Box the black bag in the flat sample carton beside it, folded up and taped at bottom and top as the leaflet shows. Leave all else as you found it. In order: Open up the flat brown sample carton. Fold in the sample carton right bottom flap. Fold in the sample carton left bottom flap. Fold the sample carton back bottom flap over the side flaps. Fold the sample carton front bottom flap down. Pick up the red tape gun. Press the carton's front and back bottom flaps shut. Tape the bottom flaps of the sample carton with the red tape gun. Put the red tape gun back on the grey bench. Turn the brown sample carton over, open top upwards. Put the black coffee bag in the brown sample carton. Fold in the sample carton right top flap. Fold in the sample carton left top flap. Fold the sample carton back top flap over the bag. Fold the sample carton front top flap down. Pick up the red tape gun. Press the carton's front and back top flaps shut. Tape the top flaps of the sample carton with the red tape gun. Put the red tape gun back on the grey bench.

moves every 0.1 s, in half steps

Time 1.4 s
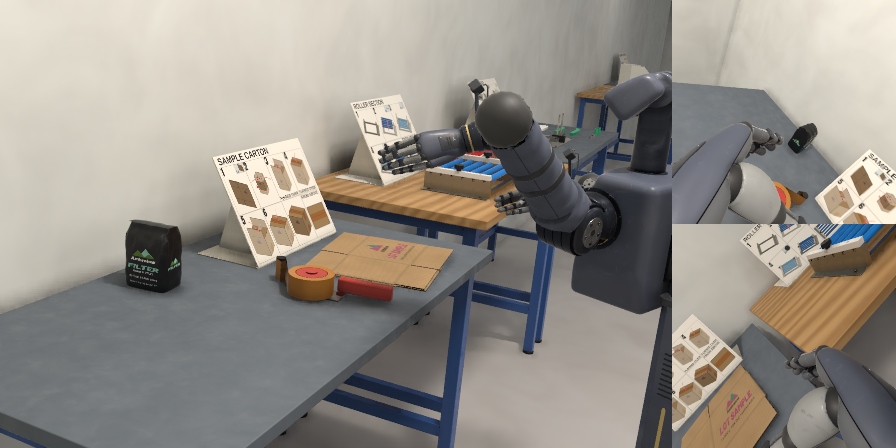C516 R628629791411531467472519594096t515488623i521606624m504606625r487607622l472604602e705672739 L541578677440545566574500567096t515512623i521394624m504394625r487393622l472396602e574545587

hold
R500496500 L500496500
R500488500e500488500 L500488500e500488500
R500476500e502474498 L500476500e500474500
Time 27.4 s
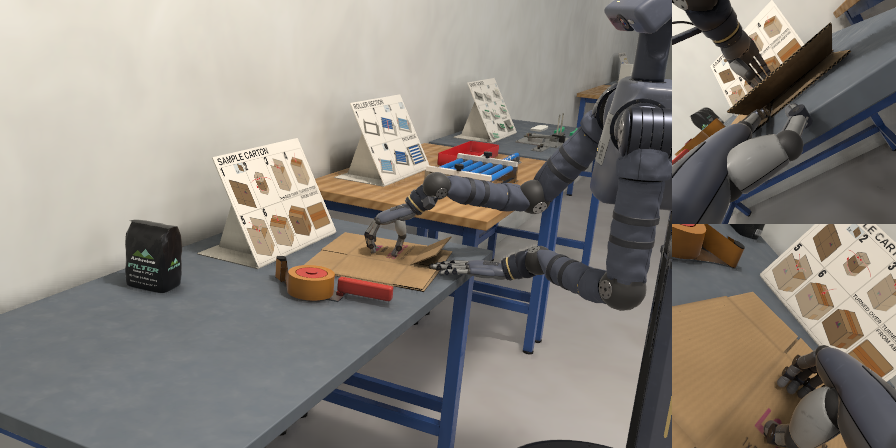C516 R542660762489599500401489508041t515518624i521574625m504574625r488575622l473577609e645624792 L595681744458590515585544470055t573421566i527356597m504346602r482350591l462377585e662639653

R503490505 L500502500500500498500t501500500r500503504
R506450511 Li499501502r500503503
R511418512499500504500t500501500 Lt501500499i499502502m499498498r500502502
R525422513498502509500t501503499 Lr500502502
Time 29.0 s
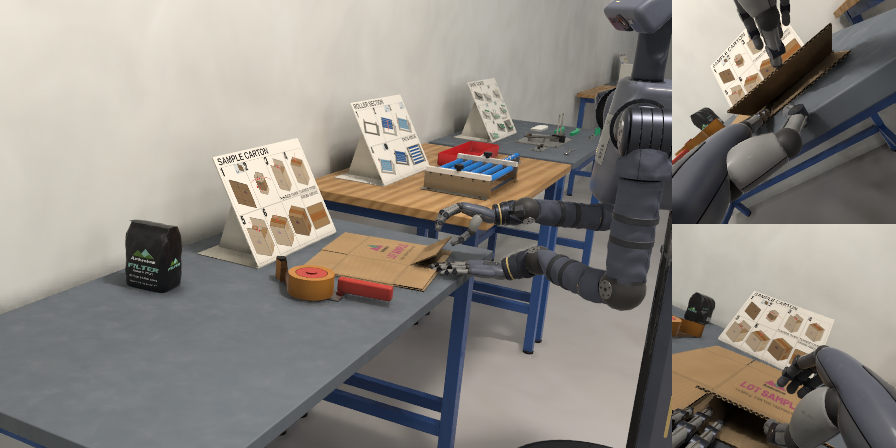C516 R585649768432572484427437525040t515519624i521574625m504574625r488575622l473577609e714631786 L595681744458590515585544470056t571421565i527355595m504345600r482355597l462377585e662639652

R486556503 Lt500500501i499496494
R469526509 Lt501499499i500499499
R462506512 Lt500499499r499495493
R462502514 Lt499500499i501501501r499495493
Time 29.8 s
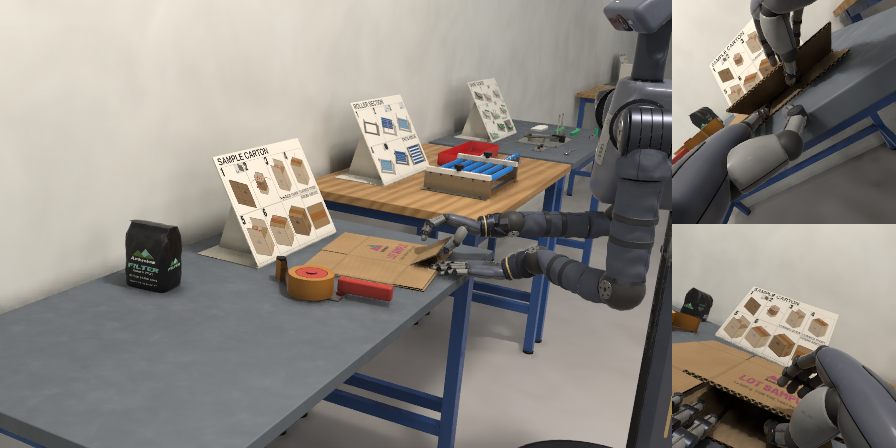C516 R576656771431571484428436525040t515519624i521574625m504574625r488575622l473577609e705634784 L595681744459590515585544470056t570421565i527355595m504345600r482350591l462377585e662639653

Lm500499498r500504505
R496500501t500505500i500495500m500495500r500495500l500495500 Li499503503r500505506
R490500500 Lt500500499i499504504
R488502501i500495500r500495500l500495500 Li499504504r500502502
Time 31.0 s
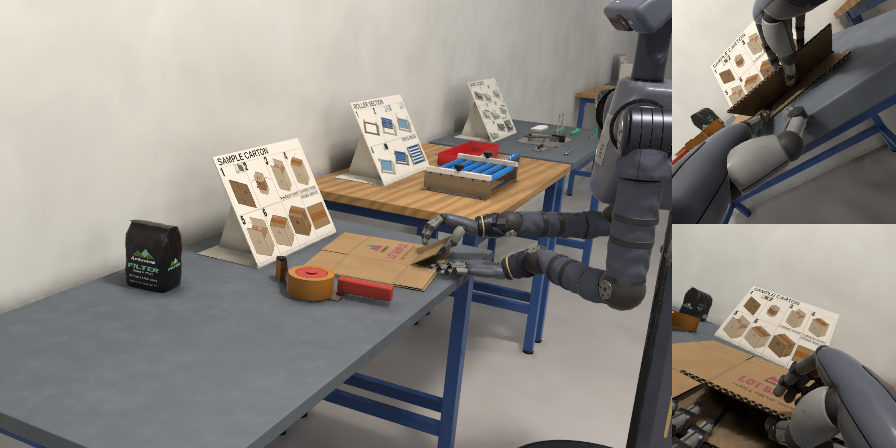C516 R574656771431571485428436525022t515522624i521559626m504560625r488560622l472561609e704634784 L595681744458589515584545470054t569422567i527358599m504347602r483355598l462377585e662639653

Ri500494500m500495500r500494500l500495500 Lt500500499r499500500
Ri500494500m500495500r500494500l500495500 Lr499499498
Ri500494500m500495500r500495500l500495500 Lt501499499i500495493m500498497r499495493
Rm500495500 Lt501499499i500499499
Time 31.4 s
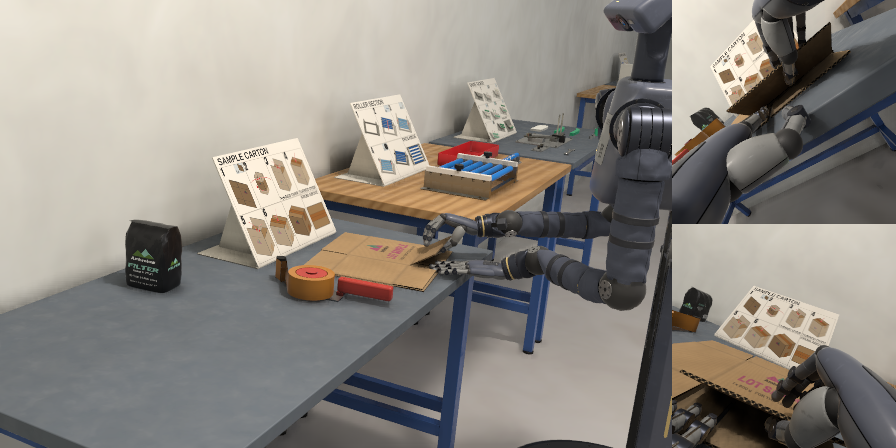C516 R574656771431571485428436525016t515522624i521553626m504554625r488552622l472555609e704634784 L595681744458590515584545470057t569421565i527353593m504346602r483355598l462377585e662639653

Rt501512498i500495498m500498499 Lt501499499i500501501r498495493
Rt502527493i499488494m500495497 Lt500499499i500503504r499497495
Rt504540485i498481490m501492495r500496500l500496500 Lt500501500i499503503r500500499
Rt504538481i498482490m501491495 Lt499501501i499502502r500499498
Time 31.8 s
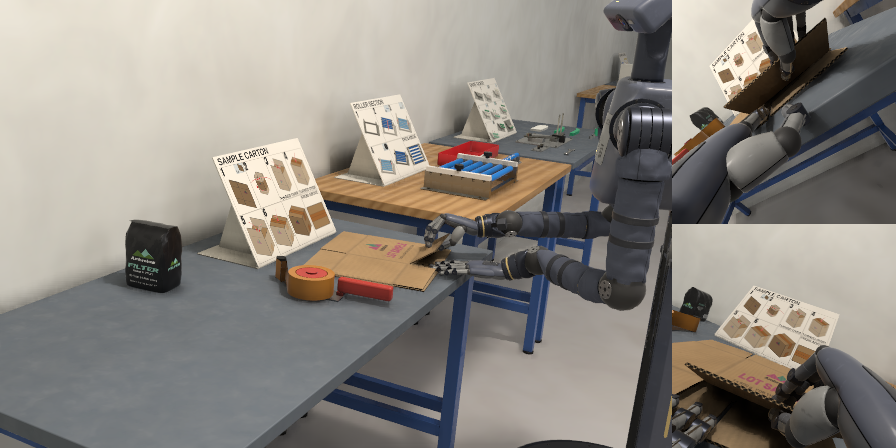C516 R574657771431571484428436525000t516534623i521547624m504549623r487551622l472553609e704634784 L595681744458590515585544470055t570420564i527355595m504345601r482352594l462377585e662639653

Rt504536482i498480489m501491495r501493496 Lt500501502i500502502r500496494
Ri497477488m500490495r502491495 Lt500501502r500497496
Lt500499498i500502503r500499499
R500498500m499491496r502493497 Lt500499499i500503504r500502502
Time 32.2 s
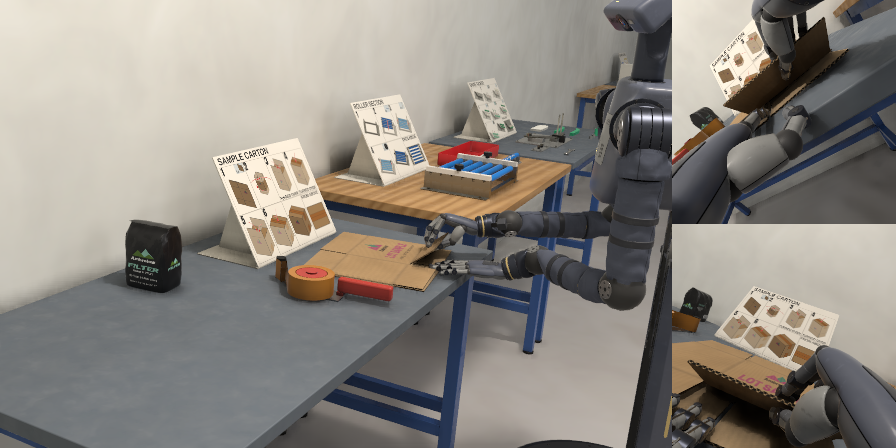C516 R574656771431571484428436525000t516534623i521546624m505548623r487549622l472549609e704634784 L595681744458590515585544470055t570421566i527356596m504346601r482351592l462377585e662639653

R500488498t505536481r501494497 L500504500t499500500i499503504m501498498r500503503
R499474496 L500506500t500500501r500503503
R498452490e491492533 Lt500501501r500502502
R494434483 Lt501500500m500499498r500501502
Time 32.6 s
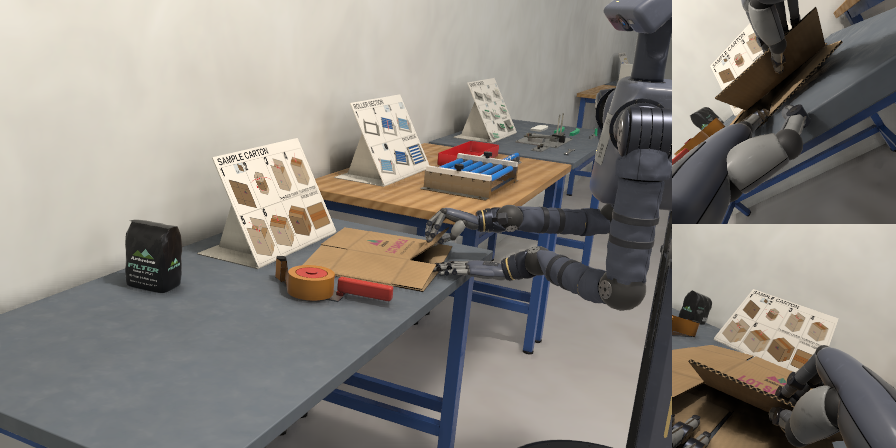C516 R574651770431571484428436525000t516534623i521546624m503548624r487548621l472549609e703634788 L595681744458590515585545471055t569421565i526356597m505345600r482354596l462377585e662639653

R490422473 Li501501501
R487418460 Lt501500499i503500499r501502503
R482420447 Li504498497m501498498r501503504
R478428437 Lt500499499i505499497m501498498r502504504
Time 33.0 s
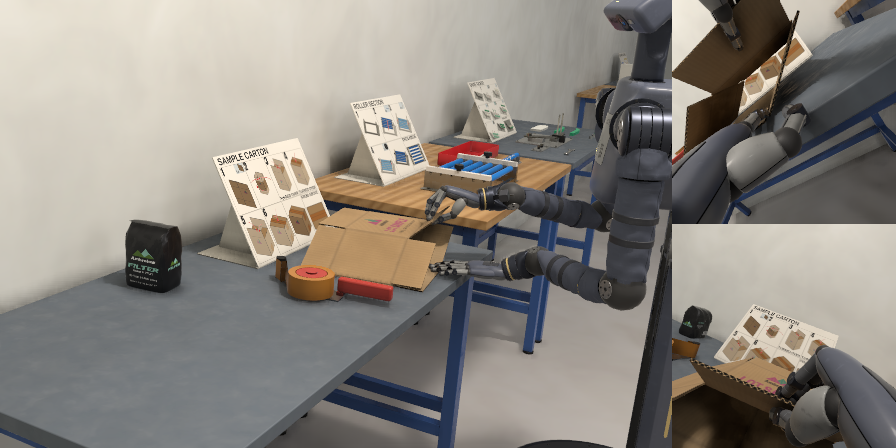C516 R571634762431571485428436525000t516534623i521546624m503547624r487548621l472549609e695634791 L595681744458589515585545471056t570421565i527355595m504345600r482354596l462377585e662639653

R476438427 Lt500500499i505501499r502502501
R472448420e436516450 Lt499501502i503503503r502499498
R471460414e428510458 Li501504505r502501501
R468474411e421502474 Li499504507m500499499r502503504
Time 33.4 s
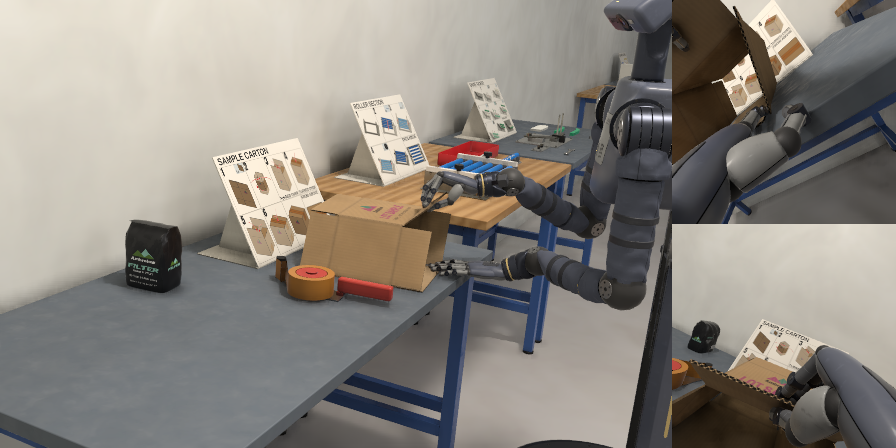C516 R565622745431571485428436525000t516534623i521546624m503547624r487548621l472549609e681637782 L595681743458589515585545471057t570421565i529355594m504344599r483353594l462377585e662639653

R467486407e419496483 Lt500499498i497505506r500506507
R467500407e419490483 Lt500499499i497505506m500499498r499507508
R470514410e438492468 Lt500500501i499504505r498507508
R472524418e462498447 Lt500500501i502502502r498507508
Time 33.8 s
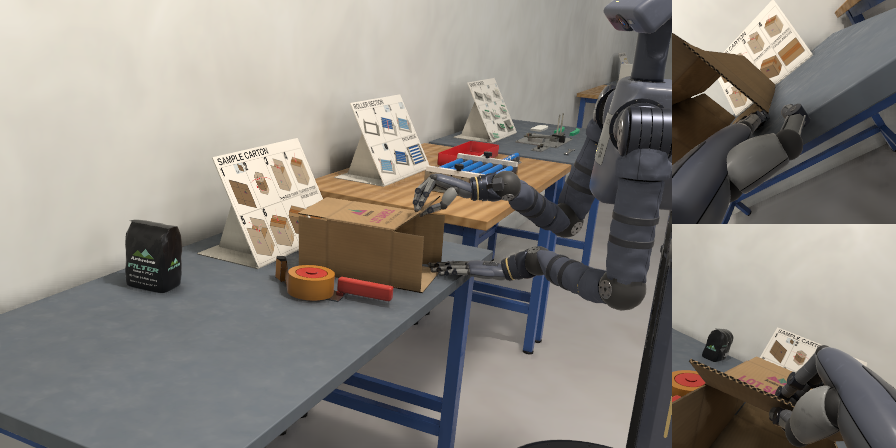C516 R558621726431571485428435525000t516534623i521546624m503548624r487548621l472549609e664636777 L595681744458589515585545471055t570421565i524358599m505343598r482355598l462377585e662639653

R476534425e479502441 Lt500501501i505500500
R478538435t505537481i497478487r501496498 Li509498497r499506506
R481538451 Li511497494r499504503
R488532464 Lt500500499i513497493r499501500
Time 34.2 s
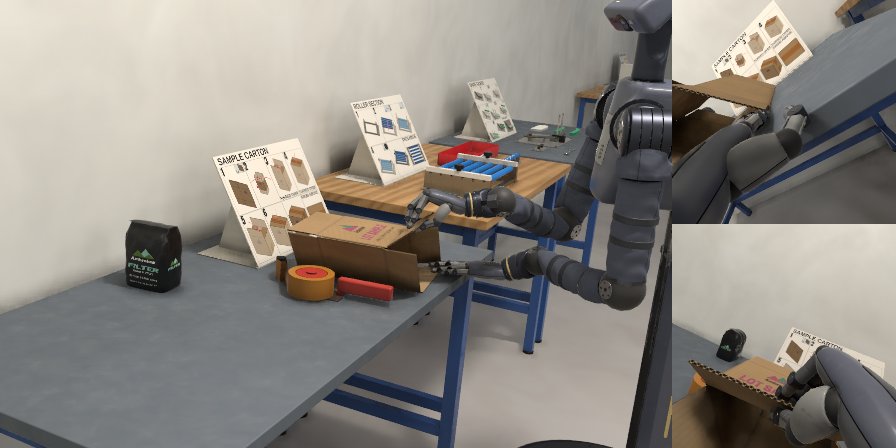C516 R553628712431571485428435525000t515534623i521546624m503548624r487548621l472549609e661636766 L595681743458589515584545471056t569421565i528358599m505343597r482355598l462377585e662639653

R493524479 Lt500499499i510496493r499501500
R498514490 Lt501499499i503494492r499502502
R497510497 Lt501499499i493498500r500503504
R498508498 Li491502504m501499499r501504506
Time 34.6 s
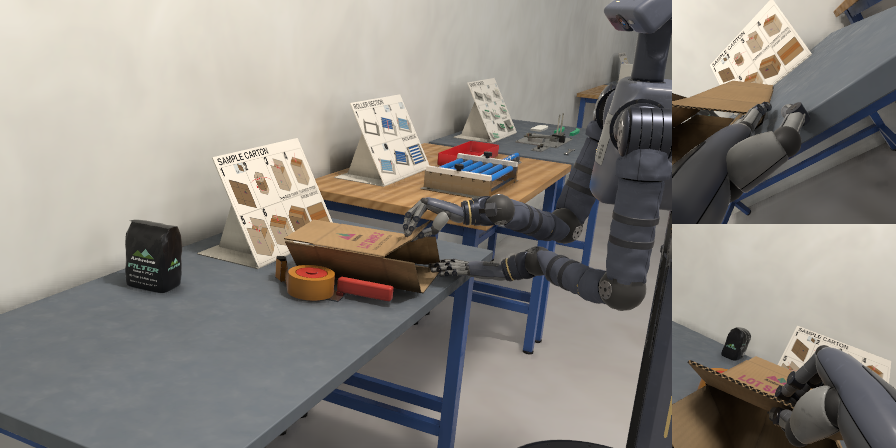C516 R552632708431571484428435525000t516534623i521546624m503548624r487548621l472549609e660636763 L595682743458590515585544471057t570420564i535353591m503343597r482354595l462377585e662639653

Lt500500499i492503506r502505507
Li495503505m501499498r502507508
Lt500501502i493505506r502508509
Lt500502503i491505505r502503504
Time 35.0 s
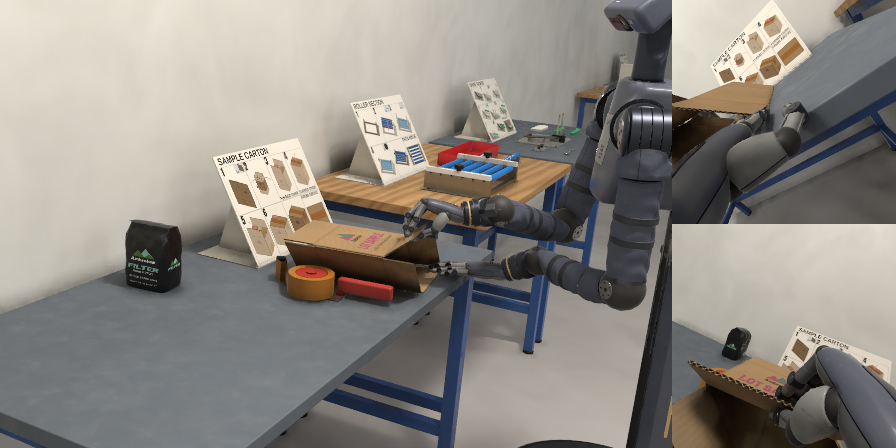C516 R552632708431571484428435525000t515534623i521546624m503548624r487548621l472549609e660636763 L595681744458590515585545471054t570420563i529356597m502345599r482355597l462377585e662639653

Lt500502503i490501500r502501501
Lt500501501i490500499r502497496
Li490499497r503495493
Li492498497m504499499r503496493
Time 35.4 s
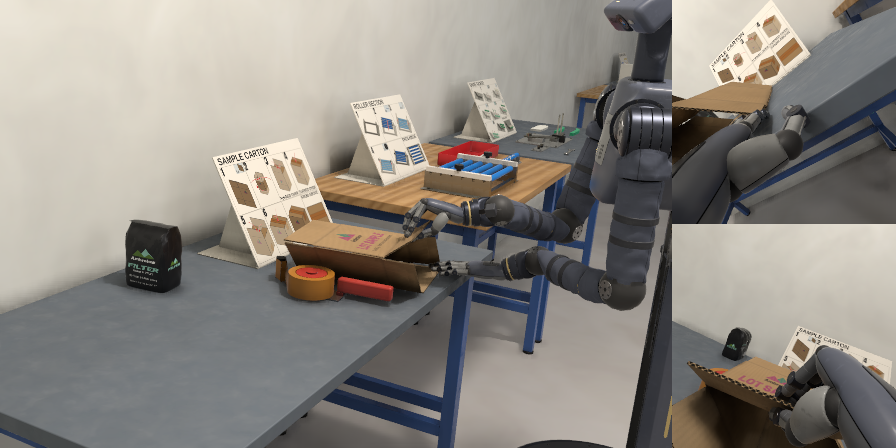C516 R552632708431571484428435525000t516534623i521546624m503548624r487549622l472549609e660636763 L595681744459590515585544470055t569421565i525357597m501343597r483351593l462377585e662639653

Ri497477487m502491495r501496498 Lt501500500i494497496m505500500r501498496
R503498512 Lt501500500i497497497m505501502r499504505
R510476537 Lt501500499i499498498m504502502r498505507
R520456565e509502551 Li501499500r498505507
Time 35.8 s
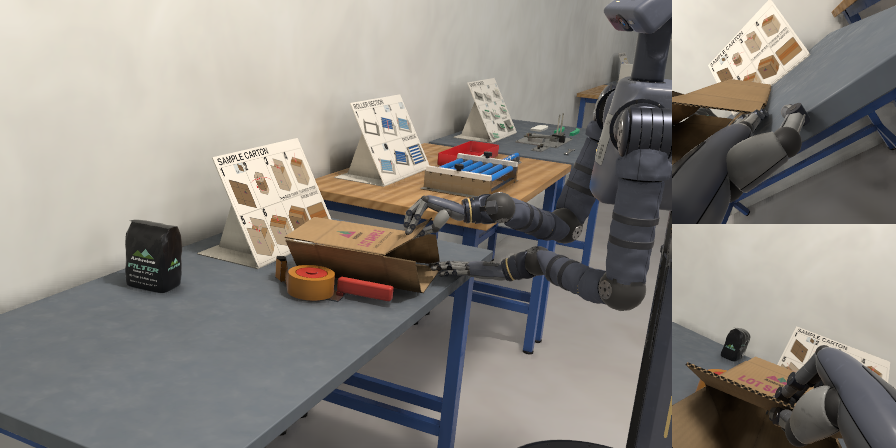C516 R553629710431571484428435525000t516534623i521546624m504548624r487549622l472549609e661636765 L595682744459590515585544470056t569420564i525357597m504342596r484352593l462377585e662639653

R526456582e513500569 Lt500500499i503499499m501501501r498507508
R527466588e512494585 Lt501500499i503498498m500500499r497509510
R530478592e521490589 Li504498497m500499498r496509510
R530490592e535490585 Lt500500501i503497495r496508509
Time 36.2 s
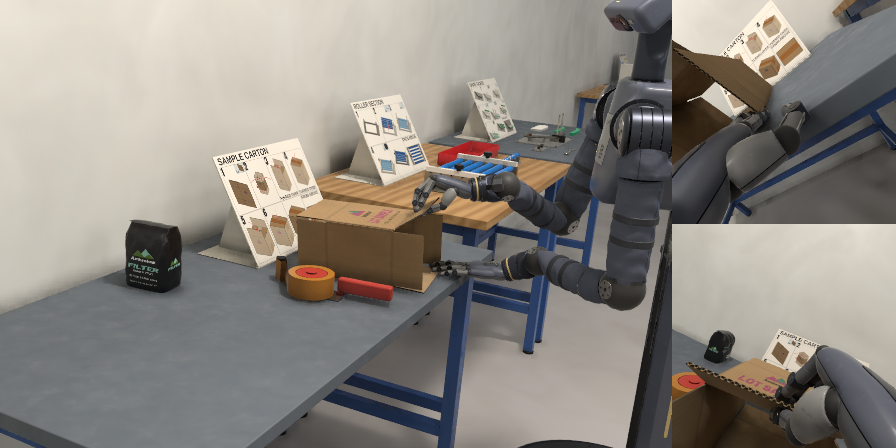C516 R559620728431570484428435525000t516534623i521546624m504548624r487549622l472549609e664635782 L595682743458590514584544470055t570420563i527357598m505343596r482354596l462377585e662639653

R528502582e540488573 Lt499501503i503495494r497508509
R520502565 Li500495493r499507508
R510500537 Lt500502503i498497496r502507508
Lt500501501i497503503r504506507
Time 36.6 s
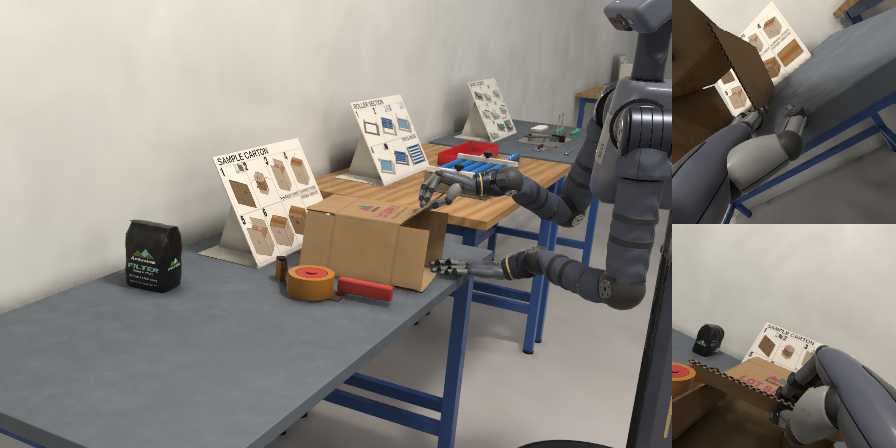C516 R564621742431571484428436525000t516534623i521546624m504547624r488548621l472549609e671633794 L595681744457589515584545470058t569421566i529353592m505342595r480356598l462377585e662639653

Lr506503503
R502498500 Li497506507r506498496
Rr500498499 Lt500500499i497505506r505495493
Lt500499499r502496493
